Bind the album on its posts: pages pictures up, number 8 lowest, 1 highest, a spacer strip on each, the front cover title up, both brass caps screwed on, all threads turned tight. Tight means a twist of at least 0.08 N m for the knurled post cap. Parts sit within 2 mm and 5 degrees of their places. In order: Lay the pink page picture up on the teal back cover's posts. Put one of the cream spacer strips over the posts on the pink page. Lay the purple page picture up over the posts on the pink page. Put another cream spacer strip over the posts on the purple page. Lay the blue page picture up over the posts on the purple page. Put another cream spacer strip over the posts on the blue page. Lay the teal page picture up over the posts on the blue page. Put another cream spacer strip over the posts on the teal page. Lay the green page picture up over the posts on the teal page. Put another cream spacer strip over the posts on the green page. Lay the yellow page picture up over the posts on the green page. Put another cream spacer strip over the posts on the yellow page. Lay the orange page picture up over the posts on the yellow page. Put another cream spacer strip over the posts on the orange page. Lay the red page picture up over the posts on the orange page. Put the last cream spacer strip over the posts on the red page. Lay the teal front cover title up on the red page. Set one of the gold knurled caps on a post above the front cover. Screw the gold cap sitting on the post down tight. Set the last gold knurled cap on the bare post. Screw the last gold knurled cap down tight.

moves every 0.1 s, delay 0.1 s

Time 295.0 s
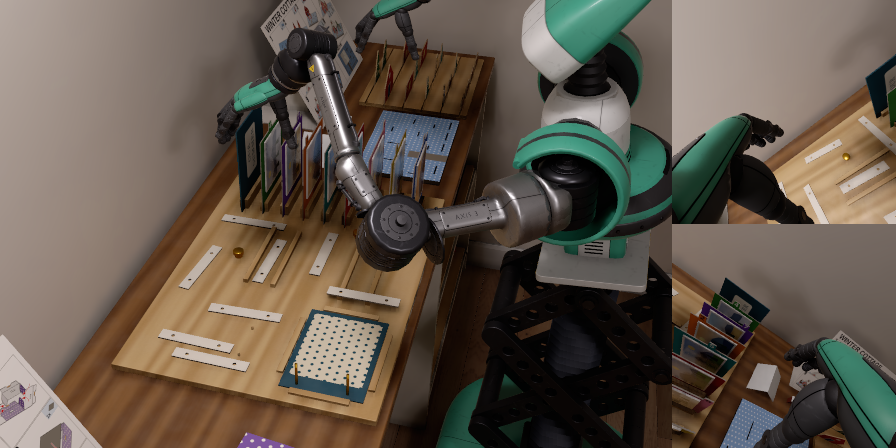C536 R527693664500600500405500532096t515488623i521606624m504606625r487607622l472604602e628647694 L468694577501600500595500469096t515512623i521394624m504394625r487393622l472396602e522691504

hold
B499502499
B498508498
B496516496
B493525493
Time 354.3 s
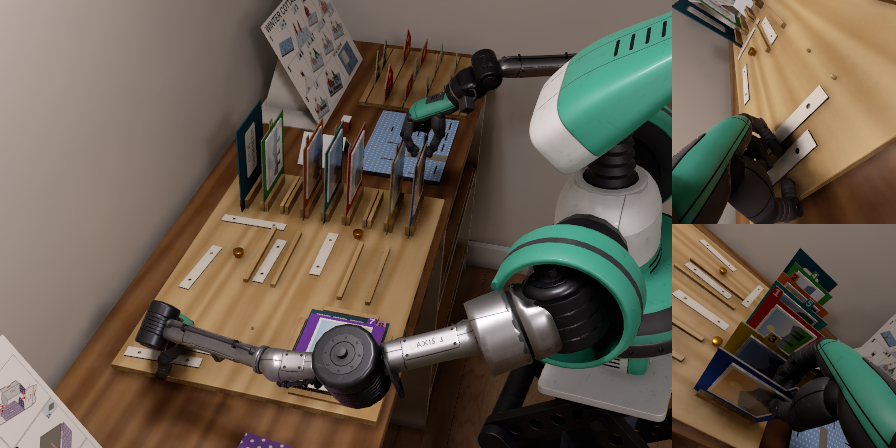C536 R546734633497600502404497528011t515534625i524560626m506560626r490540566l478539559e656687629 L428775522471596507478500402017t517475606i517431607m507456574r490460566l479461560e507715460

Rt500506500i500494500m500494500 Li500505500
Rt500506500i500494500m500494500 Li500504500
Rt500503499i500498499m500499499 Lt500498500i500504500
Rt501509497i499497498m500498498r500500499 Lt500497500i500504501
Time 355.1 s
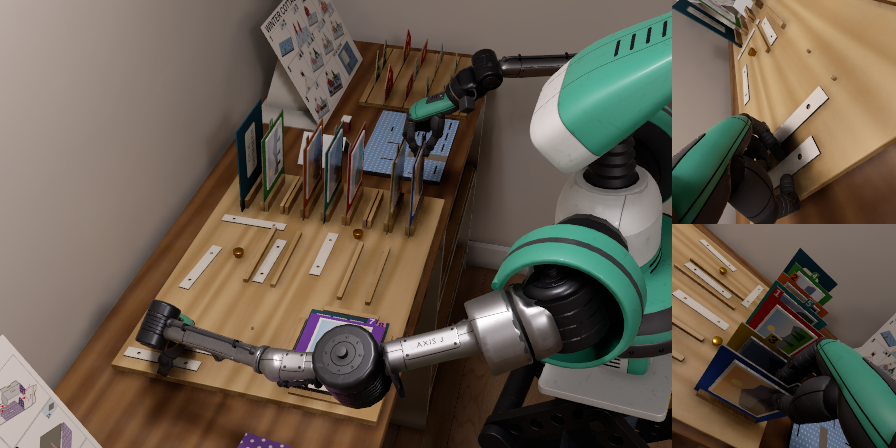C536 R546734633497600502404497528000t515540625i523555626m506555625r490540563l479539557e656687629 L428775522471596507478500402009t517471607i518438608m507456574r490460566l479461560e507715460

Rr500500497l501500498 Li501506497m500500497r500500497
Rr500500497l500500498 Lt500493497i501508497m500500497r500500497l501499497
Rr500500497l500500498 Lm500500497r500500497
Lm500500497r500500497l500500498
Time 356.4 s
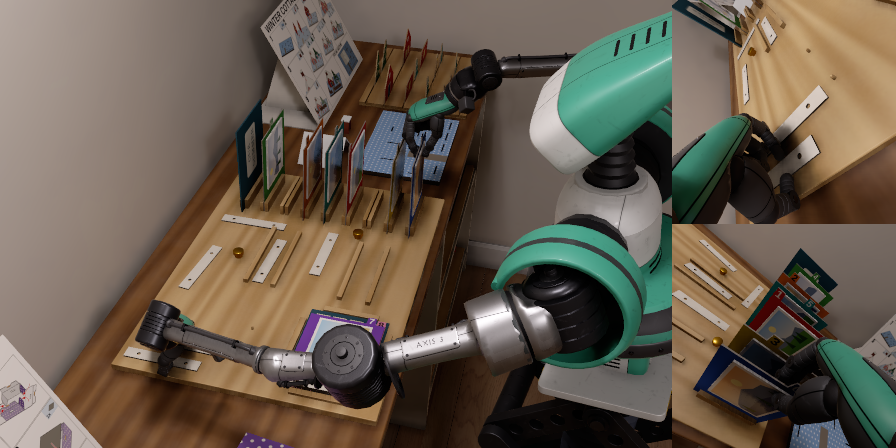C536 R546734633497600502404497528000t515540625i524555626m507555625r490542556l478542551e655687629 L428775522471596506478500402009t517470607i518438608m507455563r490458557l479459551e507715460

hold
hold
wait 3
R499499500 L500499500
R499497500 L500498500
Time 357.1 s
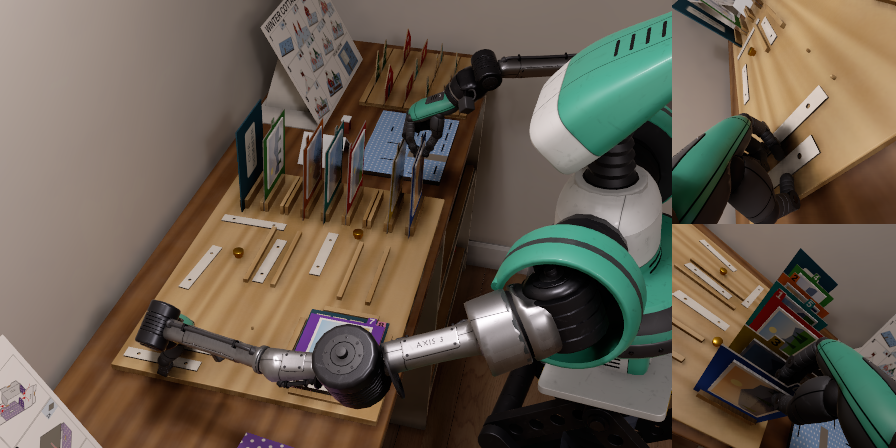C536 R546734633497600502404497528000t515540625i524555626m507555625r490542556l478542551e655687629 L428775522471596506478500402009t517470607i518438608m507455563r490457556l478458551e507715460

R499492500 L500495500t500494497i501507497
R499486499 L503491498t500496498i501504498
R499482495498500500500 L510487494t500497498m500500501r500500501e501497473
R497480487495500501500 L519486488m500501502l501501501e505498459
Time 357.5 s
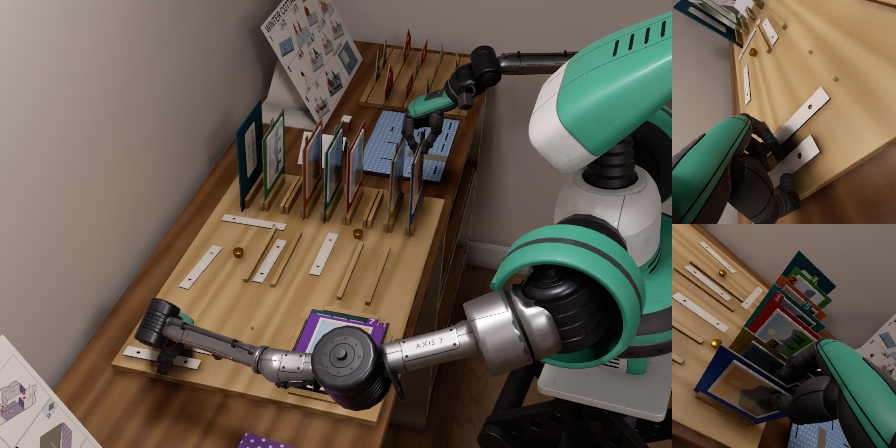C536 R545731633497600502404497528000t515540625i524555626m507555625r490542556l478542551e655687629 L429773521471596506478500402009t518470607i518438608m507455563r490457556l478458551e507715458

R493481473491500503500 L530484481501501500500r500500502e511498448
R490483461487499504500 L538482476t500496498i501505498r500500501e516495443
R488486454483500504500 L543482473500502499500t500495497i501506497r500500499
R487489452482501503500 L545483472500502499500m500499499l500499499
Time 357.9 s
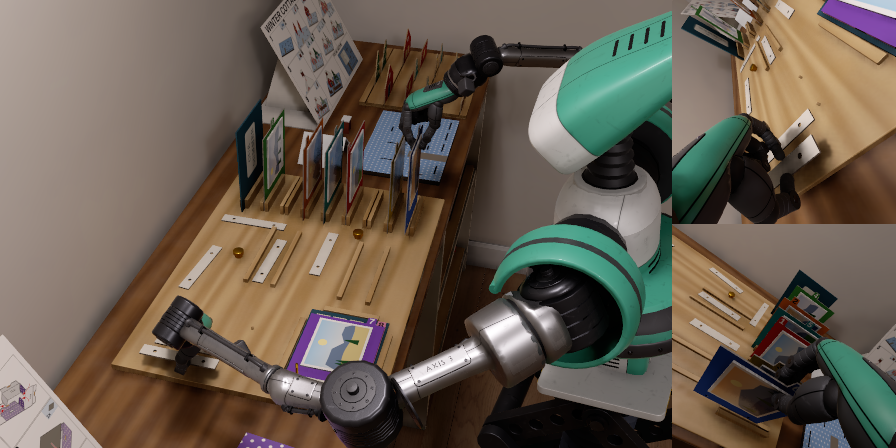C536 R542724623494599490404497528000t515540625i524555626m507555625r490542556l478542551e653687630 L439767514470595507478500402008t518470607i518438608m507456565r490458558l479459552e511713438

R486493457483503501500 L543482472t500494497i501507497
R487498463484505498500 L543482472500501499500t500493496i501508496m500499499r500499499
R488503470485508495500 L543482472500502499500m500500499
R489507474486510491500 L543482472
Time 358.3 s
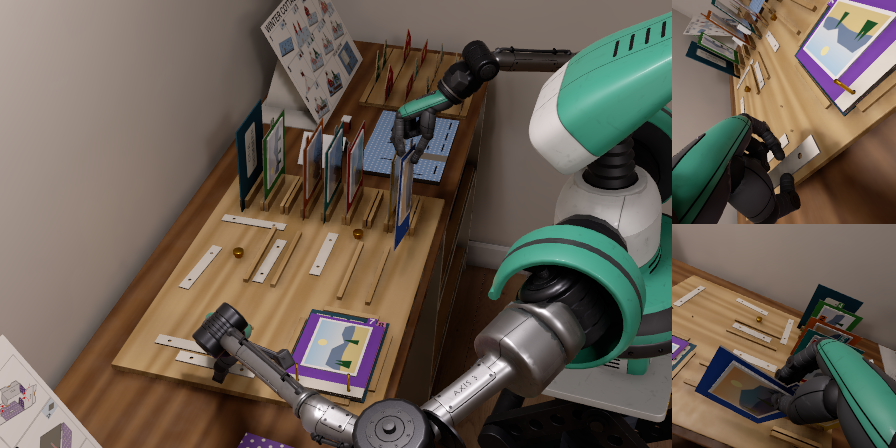C536 R537721604491594467405503532000t515540625i524555626m507555625r490542556l478542551e646691633 L457760503470595507476500403009t518470607i518438608m507455564r490457556l478458551e521707418

R490508477487511490500e471508505 L540482473
R490508478488511489500 L537484476500501499500
R490508479488511489500 L528488482500502499500
R490510479487511489500 L518492488
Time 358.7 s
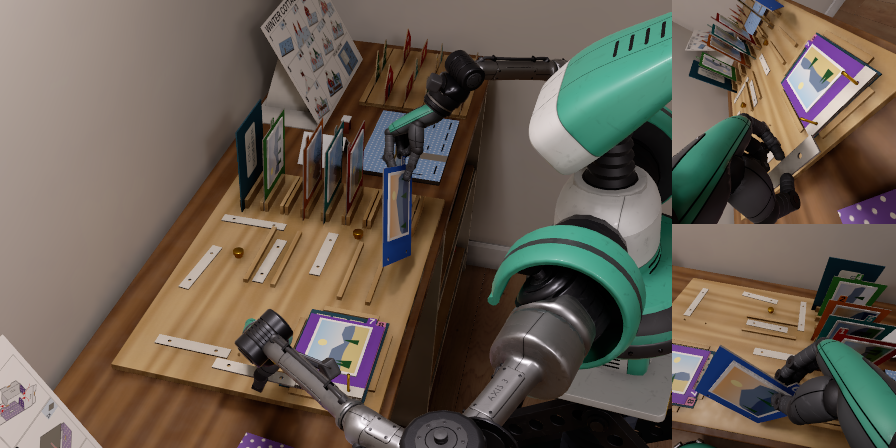C536 R532724593497587450413522544000t515540625i524555626m507555625r490542556l478542551e634694635 L474753492471595507474500403009t518470607i518438608m507455563r490457556l478458551e534695404

R490510479487511489500 L508496494
R489510478487510489500 Lt500495497i501506497
R490509477488510489500 Lt500497498i501504498
R490509477488511489500 Lm500500502r500501501l500501501
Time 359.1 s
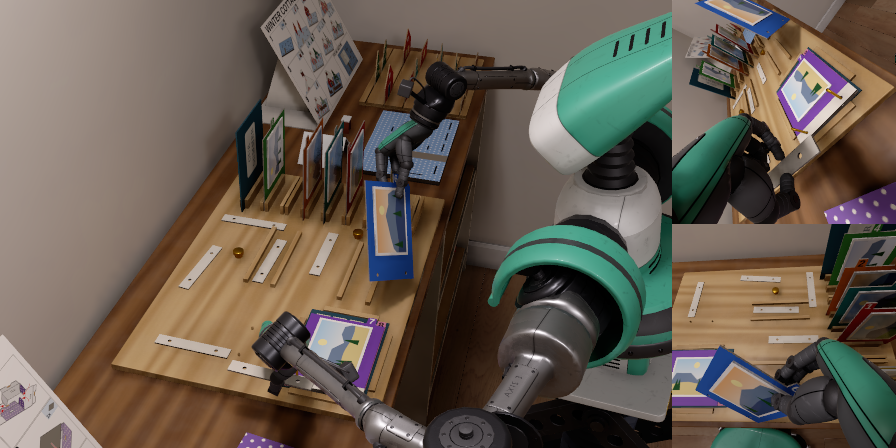C536 R528727583501576435425544550000t515540625i524555626m507555625r490542556l478542551e624698635 L479751489471595508473500404009t518470607i518438608m507455563r490457556l478458551e538691401

R490509478488511489500
R491509478487511489500 Lr500501502l500501502
R491509478487511489500
R491510477487511489500
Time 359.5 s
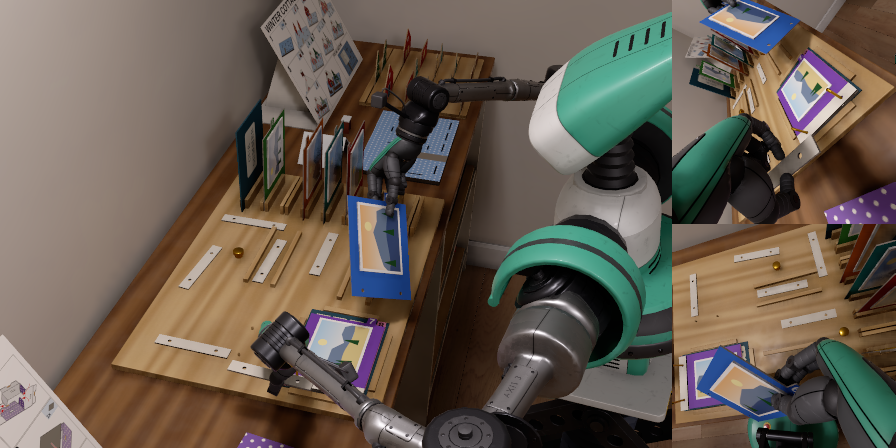C536 R524731573501563422442564551000t515540625i524555626m507555625r490542556l478542551e614702634 L479751489471595508473500404009t518470607i518437608m507455565r490458558l478459552e538691401

R491510477488511489500e484507495
R491509477488511489500e485506495 Lm500501501l501500500
R491509478487511490500
R492510477487511489500 L501500500
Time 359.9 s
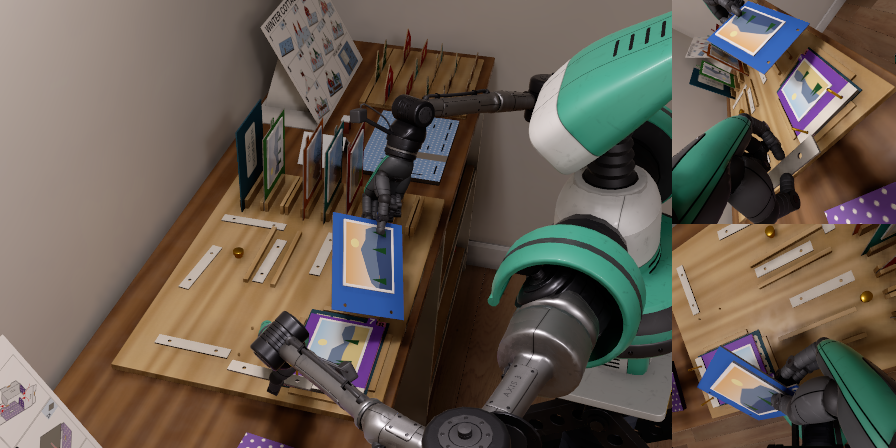C536 R520734563497548413461580546000t515540625i524555626m507555625r490542556l478542551e607706632 L479751489471595508473500404009t518470607i518437608m507455565r490458559l478459553e538691401

R492510477488511489500
R491510477488511489500
R491510477487511490500
R492510477487511490500
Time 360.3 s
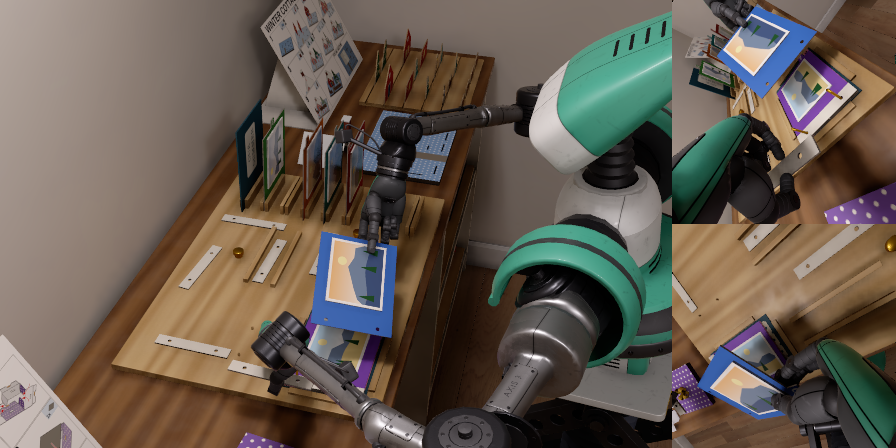C536 R516738554489533406481592535000t515540625i524555626m507555625r490542556l478542551e602711629 L479751489471595508473500404008t518470607i518437608m507456566r490458559l479459553e538691401

R493511477488511490500
R493513479489510490500
R494517483491508493500t503515495i497492497r500501500
R496520488494505495500
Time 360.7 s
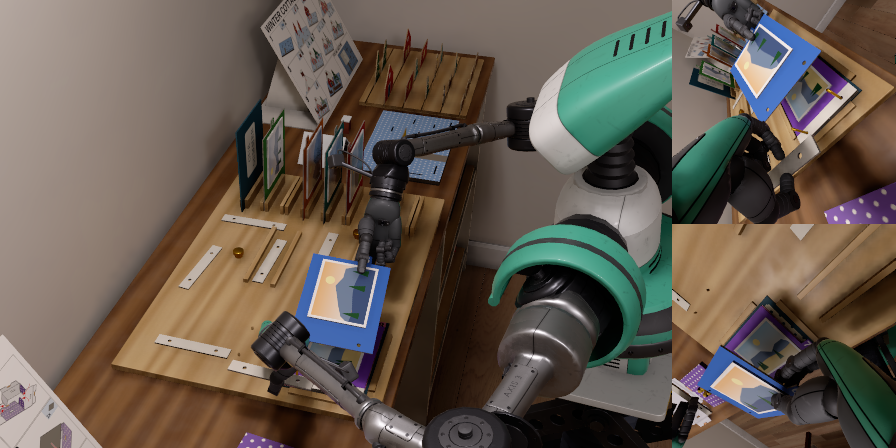C536 R512743544478519404499598519000t515540625i524555626m507555625r490542556l478542551e598716625 L479751489471595508473500404008t518470607i518437608m507456566r490458559l479459553e538691401

R498519493
R499514497
R500508499
hold
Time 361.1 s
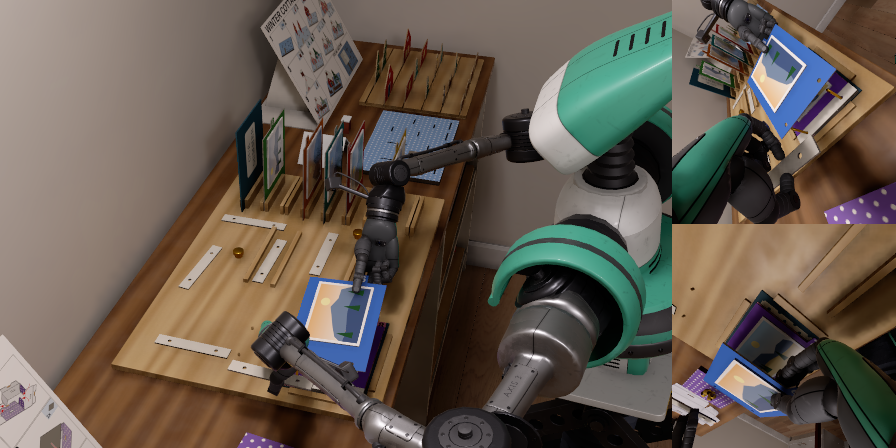C536 R511750540475515404505599514000t516539625i523555626m507554625r490543556l478542551e597721623 L479751489471595508473500404008t518470607i518437608m507456566r490458559l479459553e538691401

hold
hold
R500500501500501501500
R500500500500501502500
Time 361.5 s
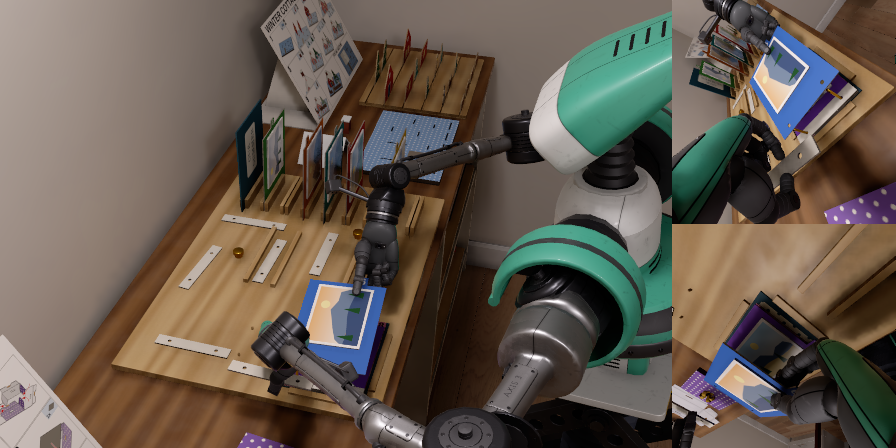C536 R511751540475515404504599514000t516539625i523555626m507554625r490543556l478542551e597721623 L479751489471595508473500404008t518470607i518437608m507456566r490458559l479459553e538691401

R500501500501501503500
R501501499501501504500
R501501499501501504500
R500501499
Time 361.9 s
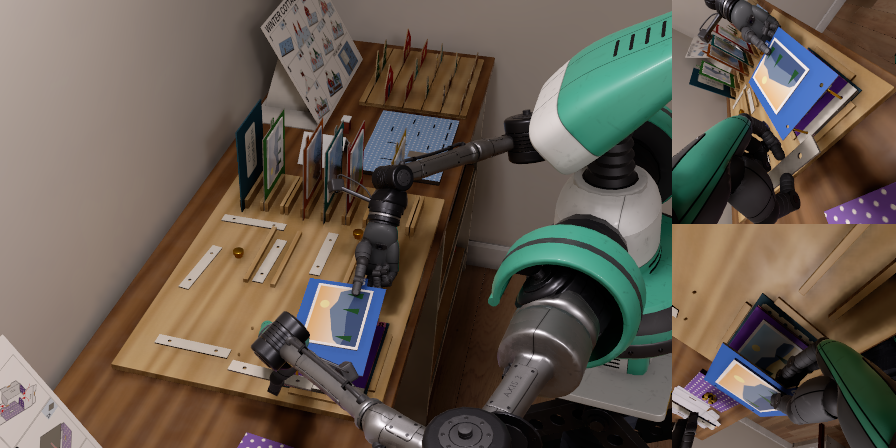C536 R511751540473515405501599515000t516539625i523555626m507554625r490543556l478542551e598721623 L479751489471595508473500404008t518470607i518437608m507456566r490458559l479459553e538691401

R500501500500500501500
R500500500500500501500t501515495i499492497m499495498
hold
hold
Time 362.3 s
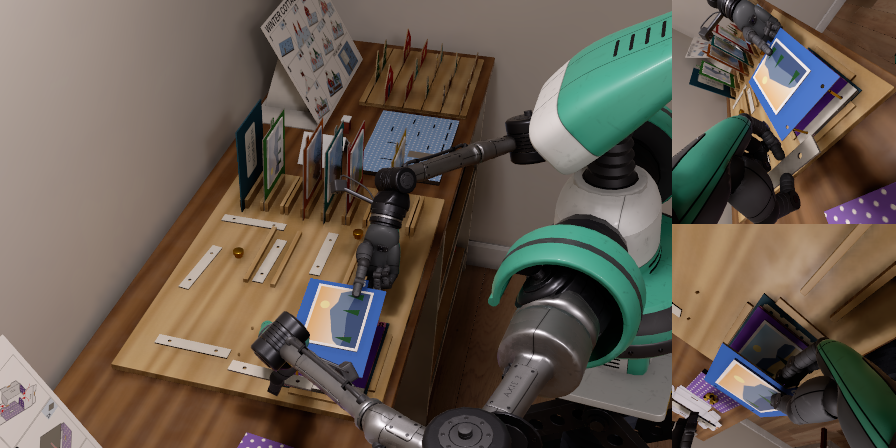C536 R511752540472515405498599516000t516539625i523555626m506554625r490543556l478542551e599721623 L479751489471595508473500404008t518470607i518437608m507456566r490458559l479459553e538691401

hold
R500500500
R500501500
hold
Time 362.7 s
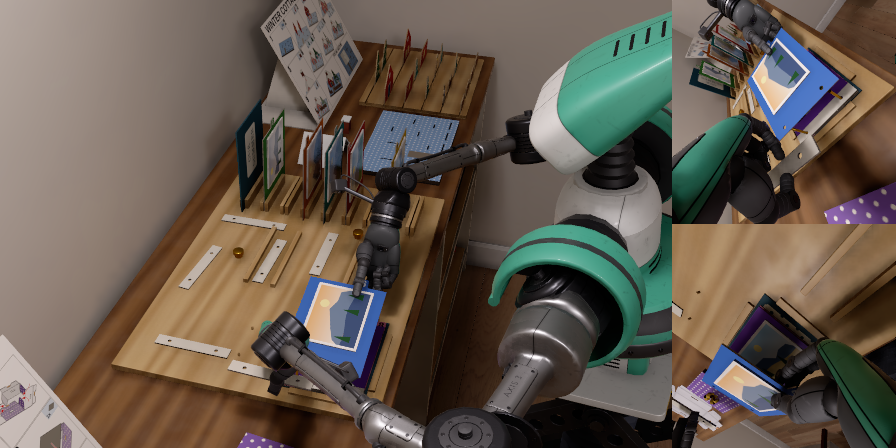C536 R511752540472515405498599516000t515539625i524555626m506555625r490543556l478542551e599721623 L479751489471595508473500404008t518470607i518437608m507456566r490458559l479459553e538691401

R500502500
R500503500e500498502
R500505500
R500506501 Lt500498499
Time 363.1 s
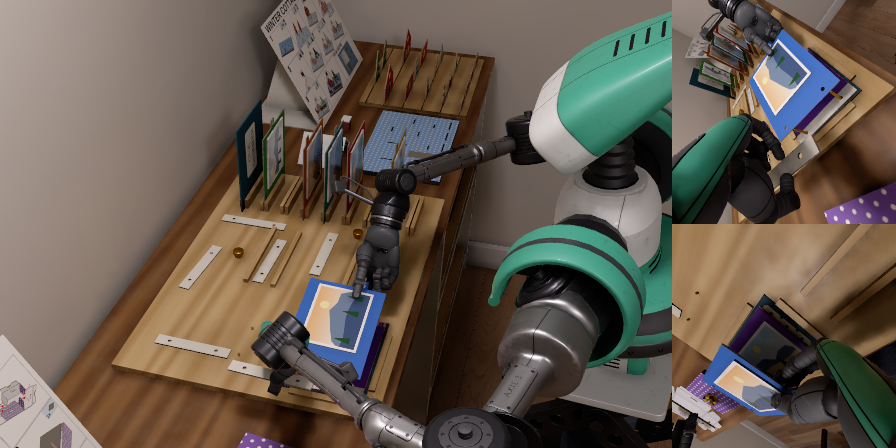C536 R510753540472514405498599516000t515539625i524555626m506555625r490543556l478542551e599721623 L479751489471595508473500404008t518470607i518437608m507456566r490458559l479459553e538691401

R500507501
R501507500
R501506499
hold
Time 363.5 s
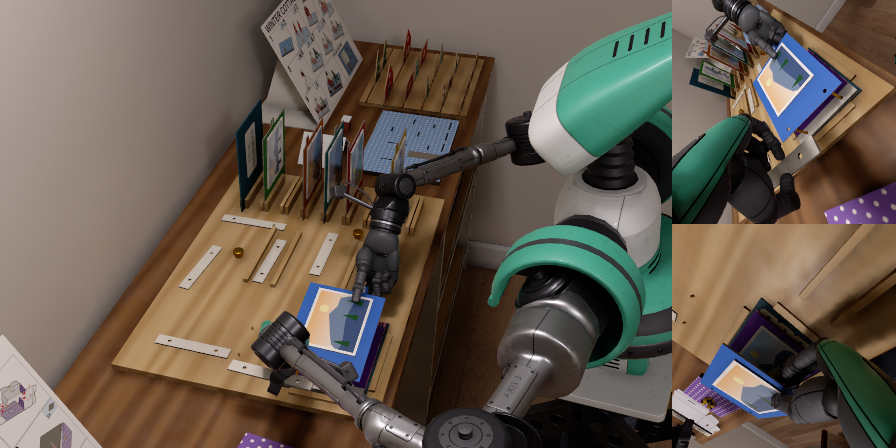C536 R510756540472515405498599516000t515540625i524555626m506555625r490543556l478542551e599722623 L479751489471595508473500404008t518470607i518438608m507456566r490458559l479459553e538691401

R500501500
hold
hold
R500498500
R500496500
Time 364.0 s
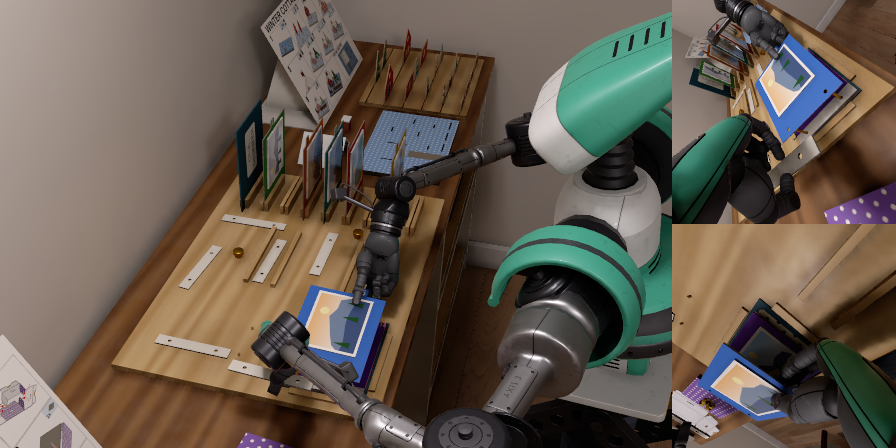C536 R511756540472515405498599516000t515540625i524555626m506555626r490543556l478542551e599722623 L479751489471595508473500404008t518470607i518438608m507456566r490458559l479459553e538691401

R500492500
R500489500
R500487500500499501500
R500488500
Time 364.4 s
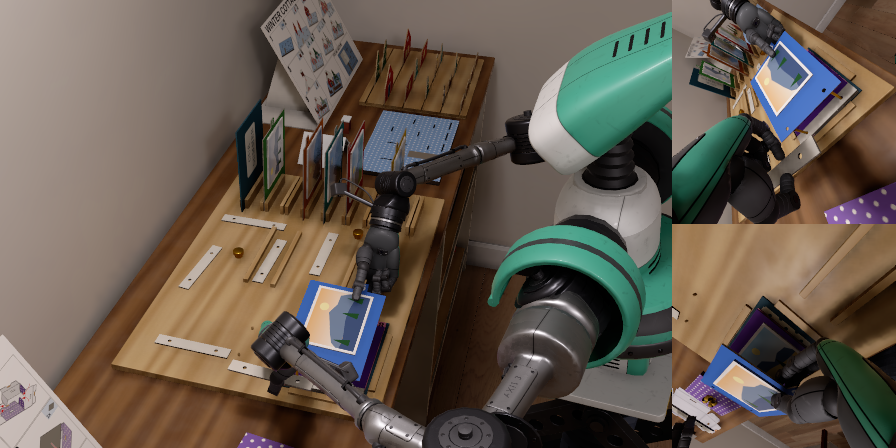C536 R510753540472515405498599516000t515540625i524555626m506555626r490543556l478542551e599721624 L479751489471595508473500404008t518470607i518438608m507456566r490458559l479459553e538691401

R500491501500499500500
R500494501
R500497500500499500500
hold
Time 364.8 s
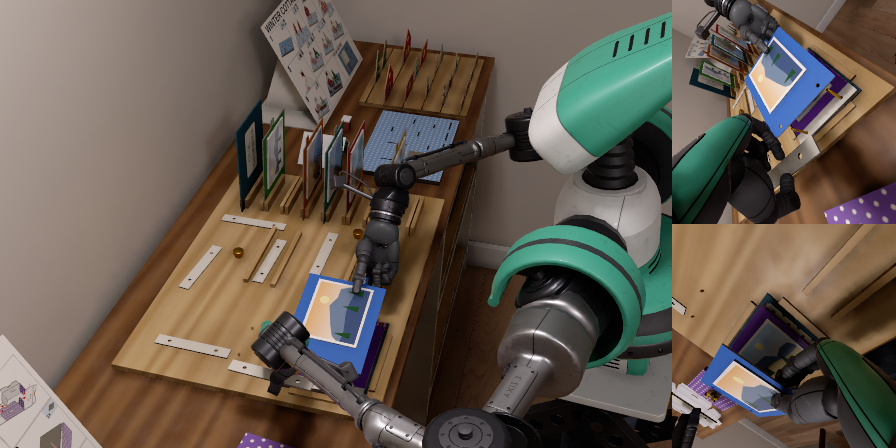C536 R510750540473515405497599516000t515540625i524555626m506555626r490543556l478542551e599720624 L479751489471595508473500404008t518470607i518438608m507456566r490458559l479459553e538691401

hold
hold
R500501500
R500502500500500499500
R500504500499500498500
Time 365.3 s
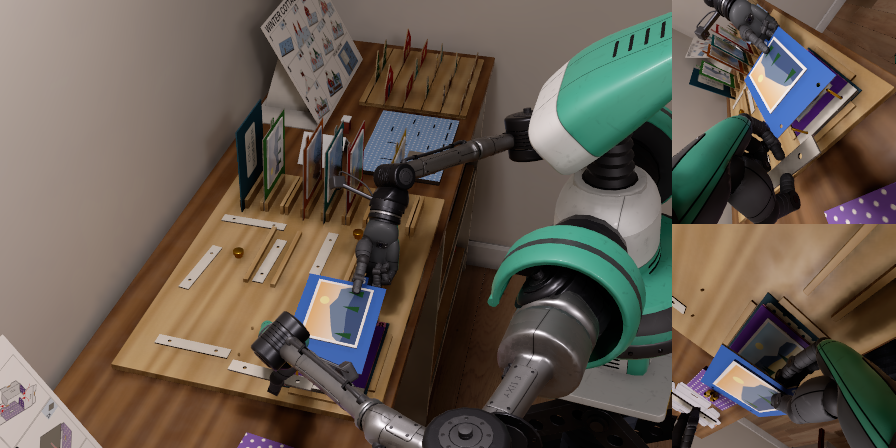C536 R510750540473515405497599516000t515540625i524555626m506555626r490543556l478542551e598720624 L479751489471595508473500404008t518470607i518438608m507456566r490458559l479459553e538691401

R500506500499500498500t500515494
R501507500499500498500
R501506500500500498500
R500507500
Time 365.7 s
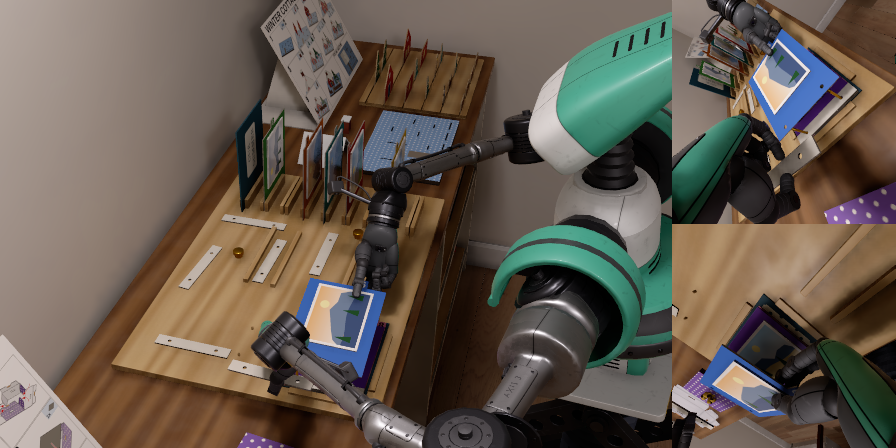C536 R511753540474514405500599515000t515540625i524555626m506555626r490543556l478542551e598721623 L479751489471595508473500404008t518470607i518438608m507456566r490458559l479459553e538691401

R500507500
R500508500
R500507500
R501506500
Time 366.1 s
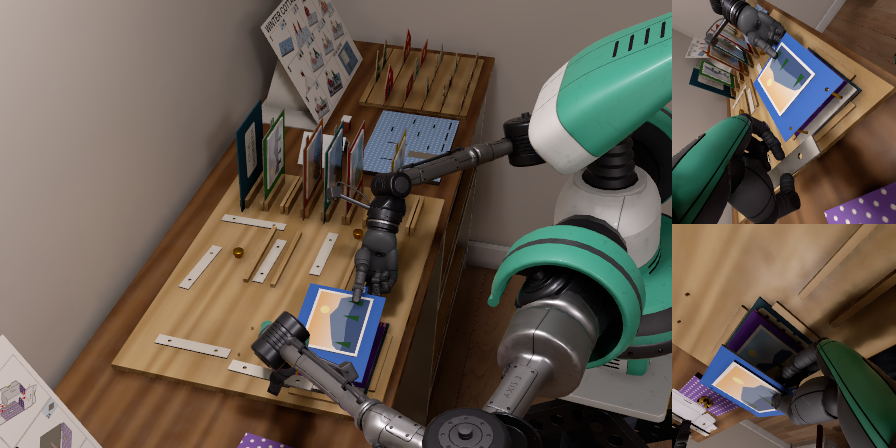C536 R510756540474515405501599515000t515540625i524555626m506555626r490543556l478542551e598722623 L479751489471595508473500404008t518470607i518438608m507456566r490458559l479459553e538691401

R501503500
R500501500
hold
R500500500
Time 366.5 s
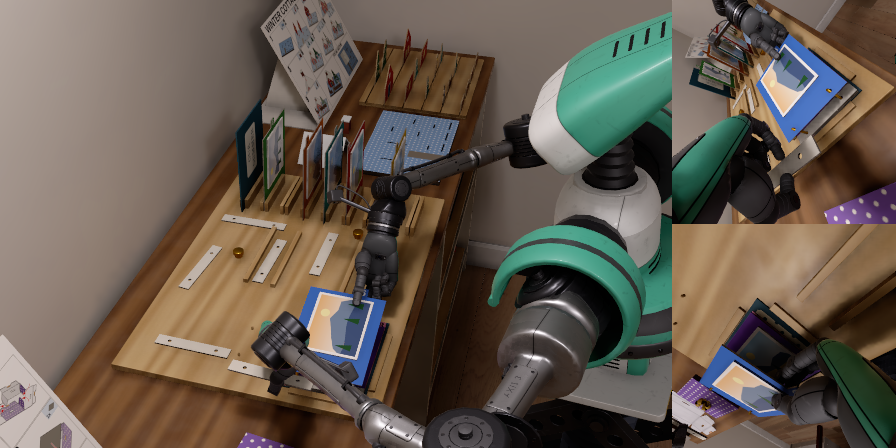C536 R511757540474515405501599515000t515540625i524555626m506555626r490543556l478542551e598723622 L479751489471595508473500404008t518470607i518438608m507456566r490458559l479459553e538691401

hold
hold
R500502500501501499500
R500505499503501498500
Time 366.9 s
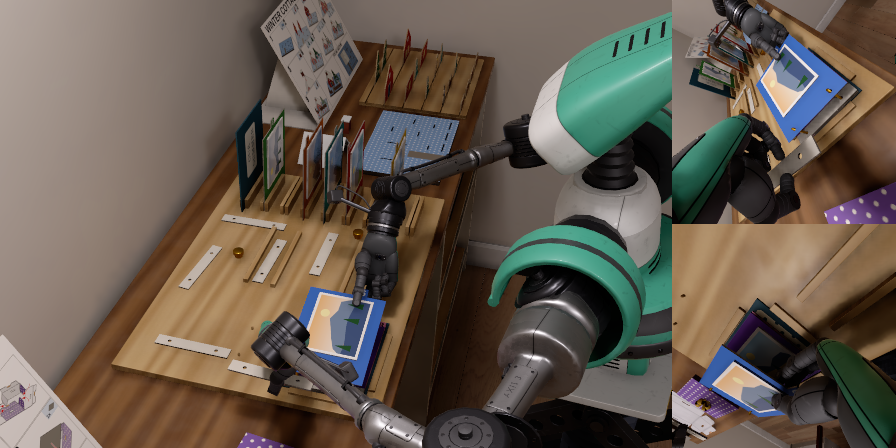C536 R511757540474515405501599515000t515540625i524555626m506555626r490543556l478542551e598723622 L479751489471595508473500404008t518470607i518438608m507456566r490458559l479459553e538691401

R499508499507500497500
R499509499511500495500t501511496i499494498m500496498
R500508499515500494500t500504499i500498499m500498499
R501506499517500495500t500499500i500501500m500501500
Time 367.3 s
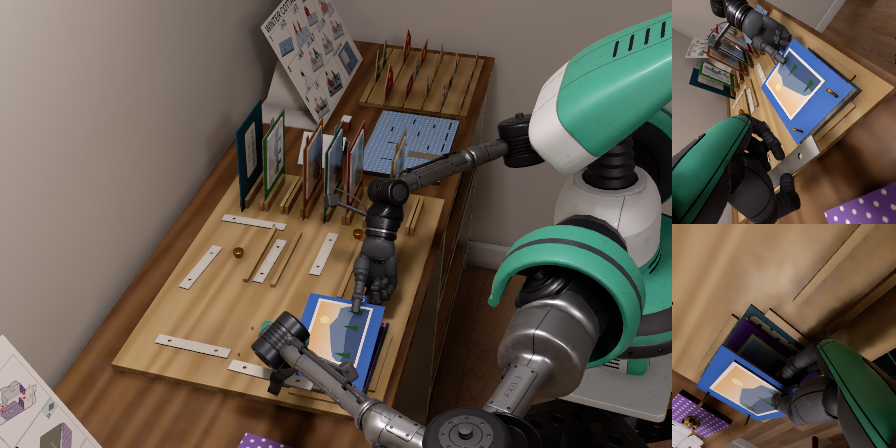C536 R510761540474527407507596527001t515539625i524555626m506555626r490543556l478542551e595722622 L479751489471595508473500404008t518470607i518438608m507456566r490458559l479459553e538691401

R501504499518500495500t500499500i500501500m500501500e478484494
R500504500519500494500t500498500i499502500m500502500
R500503500519501494500t500498500i500502500m500502500
R501504500518500495500t500494500i500505500m500505500r500499501l500499501
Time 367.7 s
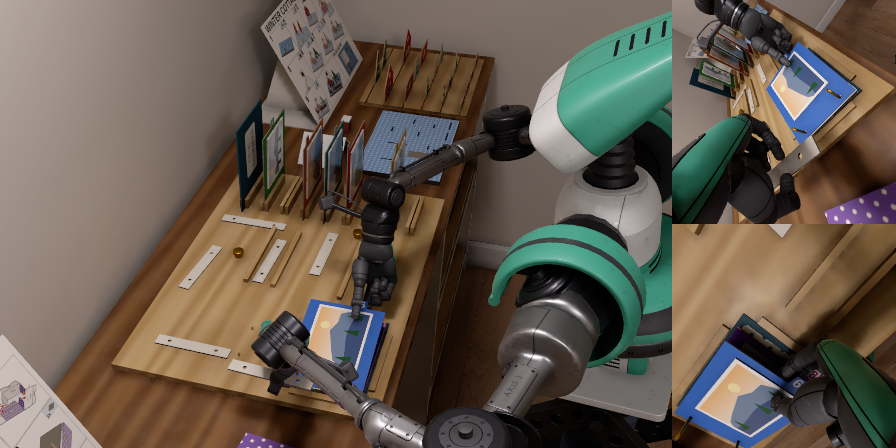C536 R510764540478552418514585550005t515537625i524557626m506558626r490543556l478542551e586716619 L479751489471595508473500404008t518470607i518438608m507456566r490458559l479459553e538691401

R502502504516500496500r500498504
R503501510513500496500l501498505 L501500501
R505498518509501497500r500499507l501499504 L506501504
R507494525m500500499l501499506 L512504509500499500500
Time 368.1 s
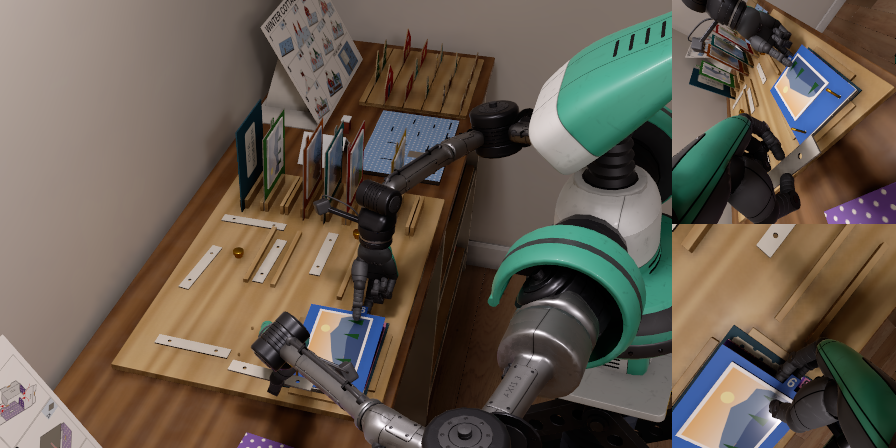C536 R512766544481570431519572567015t514532625i524562626m506562626r490541560l478540554e579712616 L479751489471595508473500404008t518470607i518438608m507456566r490458559l479459553e537691401

R509484530r500500504 L522508517500498500500
R510474531r500500502l500499503 L531511523500498500500
R508465529e516481517 L536512526500498500500
R507463525r500500501l500500501e514480514 L535512525500498500500
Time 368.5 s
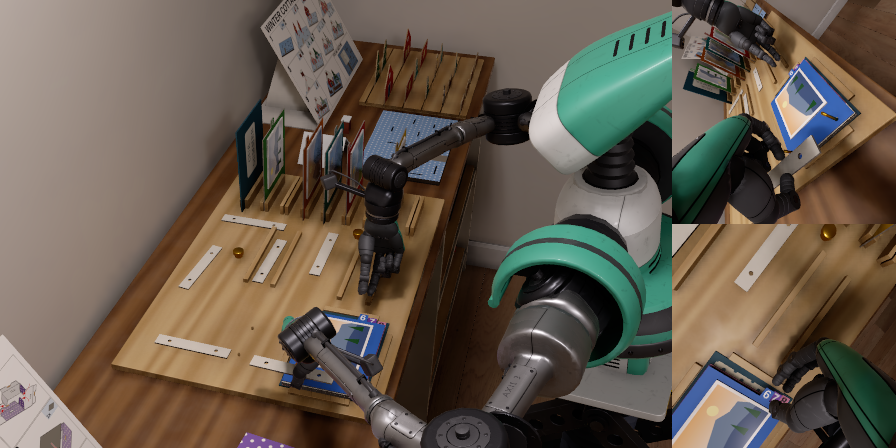C536 R515758556481571432520571568015t515532625i524562626m506562625r490540565l479539559e585708621 L489755496471596507476499403008t518470607i518438608m507456566r490458559l479459553e538691401

R505470519 L527510520501498499500
R503480513 L517506513
R502491506 L508503506
L503500502
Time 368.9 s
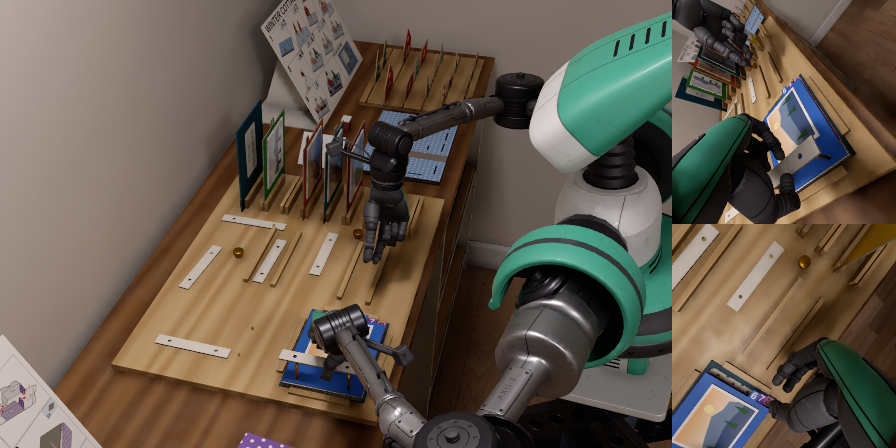C536 R517747563481571432520571568015t515532625i524562626m506562625r490540566l479539560e590702626 L499758504472596507478500402008t518470607i518438608m507456566r490458559l479459553e536694402

hold
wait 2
R500500500501500500500
L500500500
L500501500
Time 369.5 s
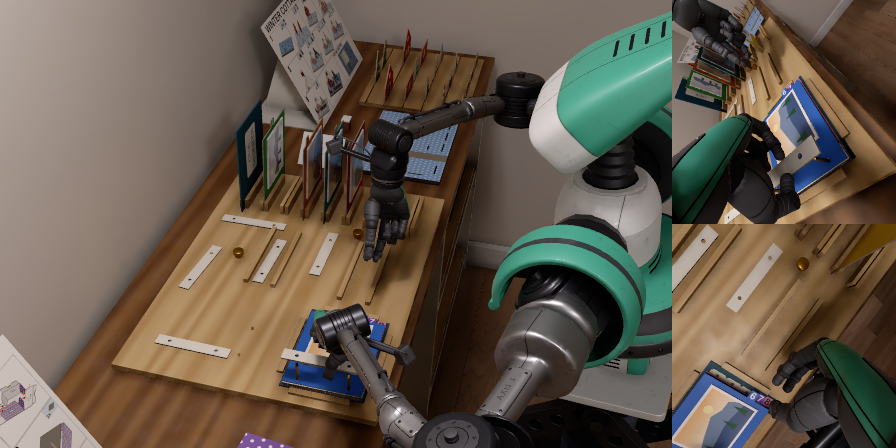C536 R517747563481571433520570569015t515532625i524562626m506562625r490540566l479539560e591702626 L499758504472596507478500403008t518470607i518438608m507456566r490458559l479459553e536694402

L500502500499499500500
L499503500499499501500
L500504500
L500505500
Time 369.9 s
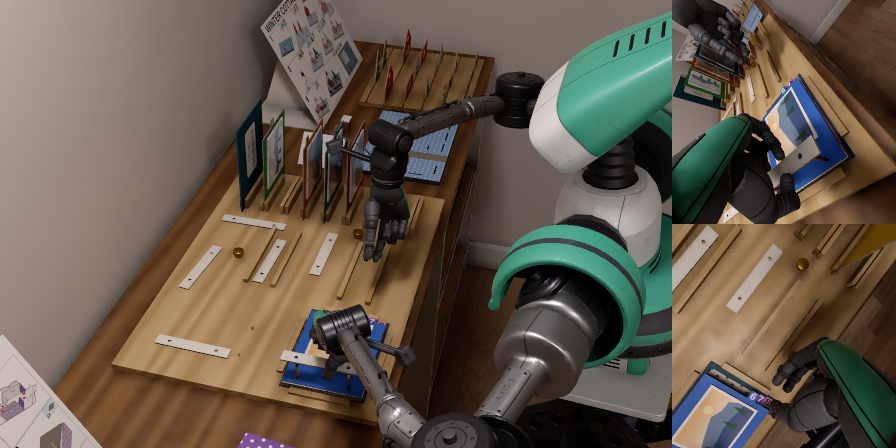C536 R517747563481571433520570569015t515532625i524562626m506562625r490540566l479539560e590702626 L499760504471596506479499402008t518470607i518438608m507456566r490458559l479459553e536695402

L500506500500499500500
L500507500
L501507500
L501507500
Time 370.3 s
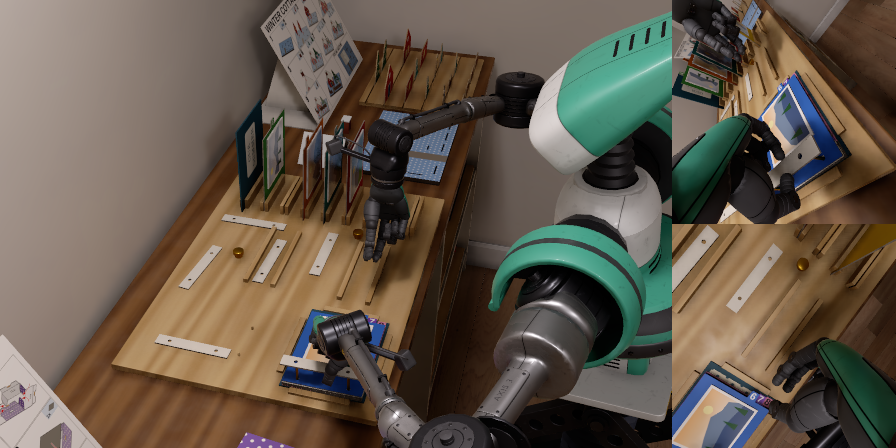C536 R517747563481571433520570569015t515532625i524562626m506562625r490540566l479539560e590702626 L499762504471596505480499402008t518470607i518438608m507456566r490458559l479459553e535696402

L500506500
L500505500
hold
L500501500
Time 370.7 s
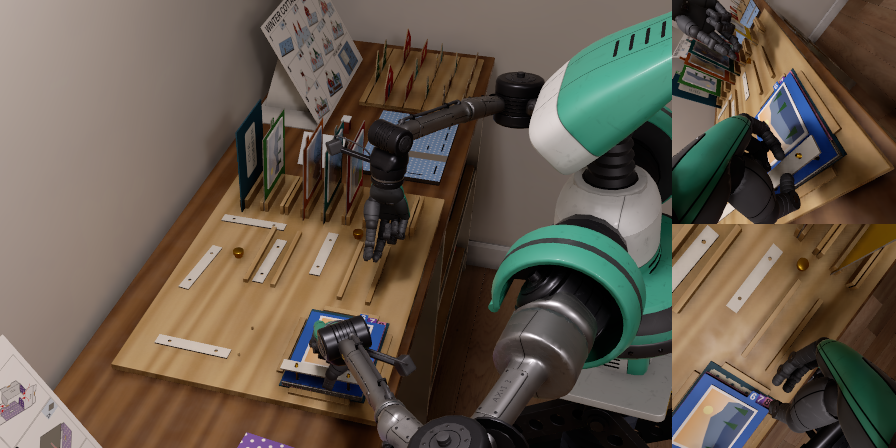C536 R517747563481571433520570569015t515532625i524562626m506562625r490540566l479539560e590702626 L499765504471596505479499402008t518470607i518438608m507456566r490458559l479459553e535696403

hold
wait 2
R499497504501497500500 L500502500
R498494509502495501500 L501506500
R495490516504491503500 L501511500
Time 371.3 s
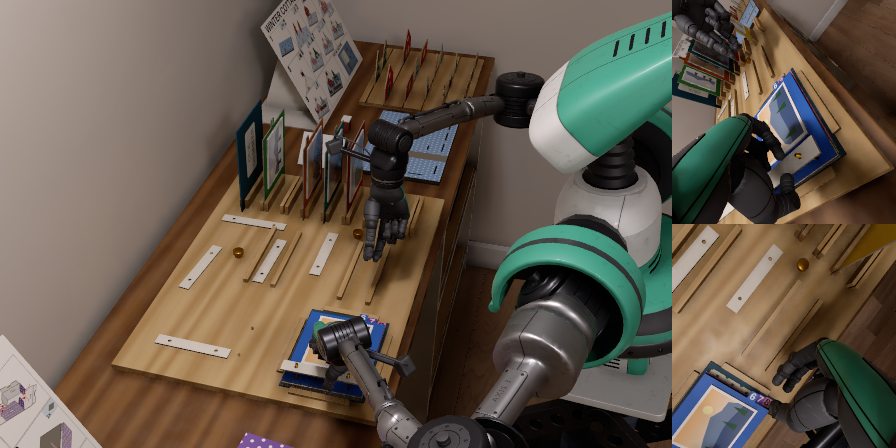C536 R517746564482572433519570569015t515532625i524562626m506562625r490540566l479539560e590701626 L499765504471596505480499402008t518470607i518438608m507456566r490458559l479459553e535697403

R494487522507487504500 L501513500500501500500t499498499
R493484527508485505500 L500511500t500499500i500501500
R492483529509484505500 L500507501t500501500i500499500
R492483529509483505500 L500503500t500505501i499493501m500500503r500500502l500500502
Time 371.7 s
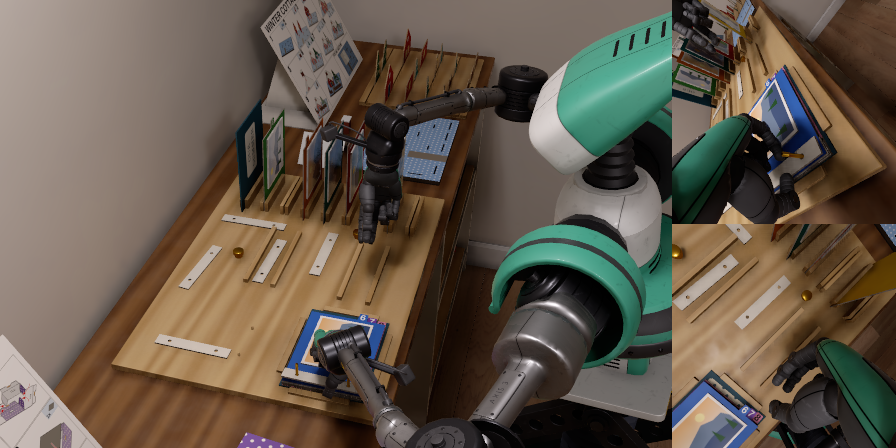C536 R515742572489576436504564576015t515532625i524562626m506562625r490540566l479539560e592698627 L499770504471596506479499402007t517469607i518439607m507456566r490458559l479459553e534699404

R492483529509483505500 Lt500507500i499491500m500501505r500500503l500501504
R492483529508484505500 Lm500500506r500500504l500501504
R493483529508484505500 L501499500m500500505l500501504
R493483529509484506500 L501496500r500500502
